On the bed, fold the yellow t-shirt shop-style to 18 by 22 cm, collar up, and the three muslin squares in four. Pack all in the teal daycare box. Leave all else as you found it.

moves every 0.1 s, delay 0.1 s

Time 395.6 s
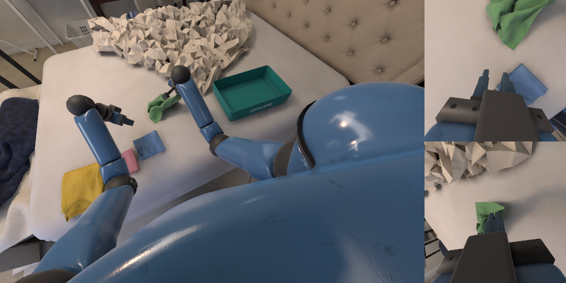C561 R454640403474582551578549462002e509633316 L395648359513592538590504457029e419632273

L509504507498514505500
L508504507499514504500
L509505507498514504500
L510506507498514504500
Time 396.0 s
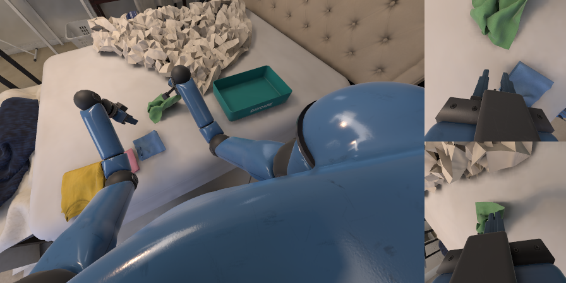C561 R454639403474582551578549462002e509633316 L398649362515594532578509439029e420630277

L509505507498514505500
L509506507498514505500
L510506507498514504500
L510507507498514504500
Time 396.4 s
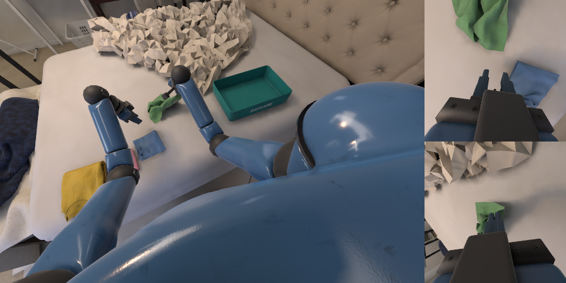C561 R454639403474582551578549462002e509633316 L403651365514596526563511423029e421627281

L510507507498514505500
L510507507499514505500
L510507508499514504500
L511509509498515505500
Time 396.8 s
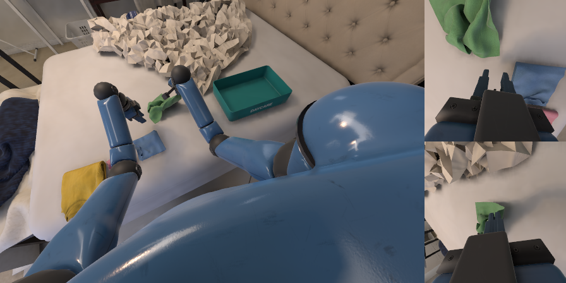C561 R454640403474582551578549462002e509633316 L407654368513597520544513411029e424624284

L513509509498517505500
L514510509498518505500
L513512510498517506500
L511514509498514505500
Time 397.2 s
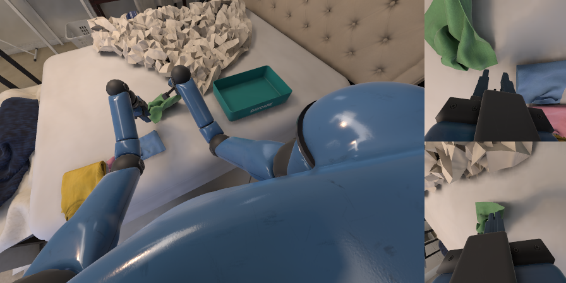C561 R454640403474582551578549462002e509633316 L413658373510599514518512402029e427621288

L509516506498510503500
L504516503499506502500
L501516501
L501513500
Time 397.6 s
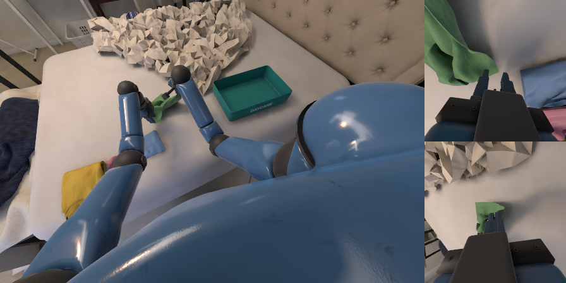C561 R454640402474582551578549462002e509633316 L416665375507599510504510401029e429618291

L501510500
L500505500
hold
hold
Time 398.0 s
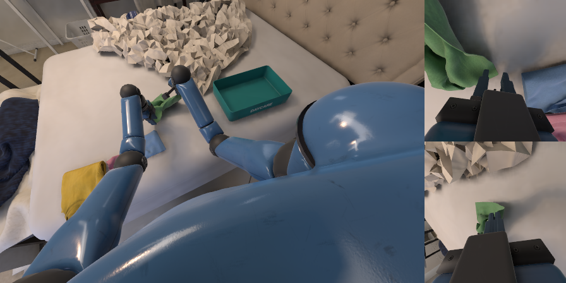C561 R454640403474582551578549462002e509633316 L416668375507599511504510401029e430619291

hold
L500504501
L500507502
L500507503
L500507503
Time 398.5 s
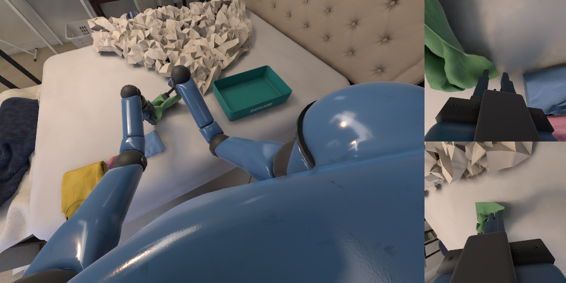C561 R454639403474582551578549462002e509633316 L416669375507599511504510401029e429618291

hold
hold
hold
L500502500
L500503500
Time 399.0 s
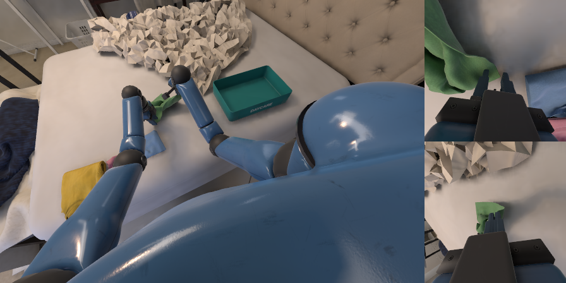C561 R454640403474582551578549462002e509633316 L416671376507599511504510401029e429618292

L500504500
L500505500
L501505501
L501505501
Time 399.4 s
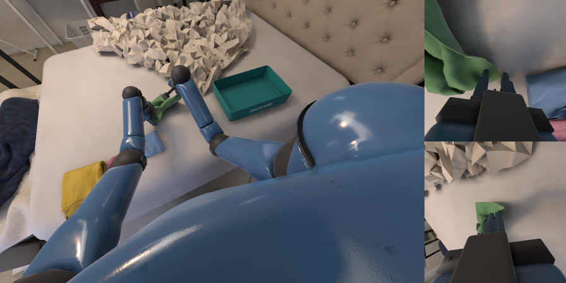C561 R454639403474582551578549462002e509633316 L416672376507599511504510401029e429618292

R500502500
hold
hold
hold
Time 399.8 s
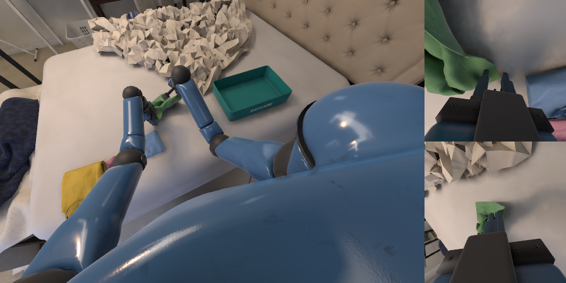C561 R454639403474582551578549462002e509634316 L416672376506599510504510401029e429617292

hold
L500504501
L500504501501500499497
hold
L500504502
L500503503
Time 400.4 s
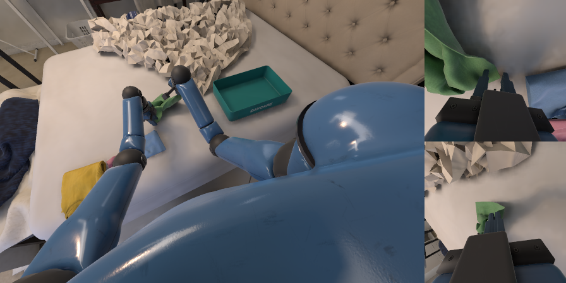C561 R454639403474582551578549462002e509634316 L416672376507599510504510401030e429617292

hold
L500503504501500500490
L500503504501500500490
L501503503501500500497
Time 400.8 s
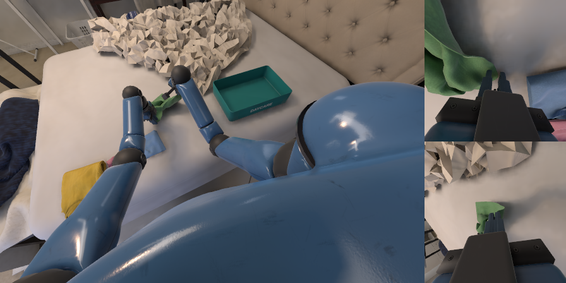C561 R454639403474582551578549462002e509634316 L416672377507599510505510401018e429617293

L501503503501500500491
L501503503500500500495
L500503503
L500503503
